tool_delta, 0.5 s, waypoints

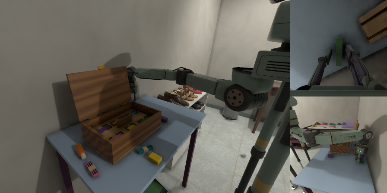R -94 429 950, 0 100 0, -95 0 -31, 40. Base. Camera 456, 1 36 93, 100 -3 0

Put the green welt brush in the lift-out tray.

R500500500500499500470 B500500500
